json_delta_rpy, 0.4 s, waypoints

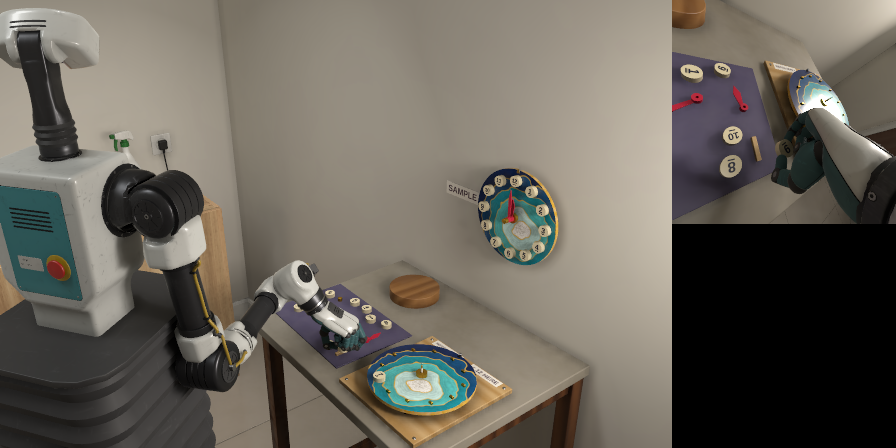R 364 -360 834, 0 0 -100, 16 -99 0, 11, tips 17 28 106, 17 65 108, 7 44 67, -10 40 59, -21 40 54. Base. Camera -821 -797 1729, 85 32 -41, 34 -94 -4

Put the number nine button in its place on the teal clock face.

{"arm": {"position": {"x": 2.9, "y": -28.2, "z": 17.5}, "rotation": {"roll": 0.3, "pitch": -0.4, "yaw": 37.9}, "grip": 0.00, "thumb": {"thumb_x": 0.9, "thumb_y": 10.8, "thumb_z": -4.7}, "index": {"index_x": 2.2, "index_y": -11.5, "index_z": -5.2}, "middle": {"middle_x": 0.0, "middle_y": 0.0, "middle_z": -3.0}, "ring": {"ring_x": -0.9, "ring_y": 1.5, "ring_z": -2.9}, "little": {"little_x": 0.0, "little_y": 1.0, "little_z": -2.0}}, "base": {"forward": 0.1, "left": 0.1, "turn_left": 0.0}}
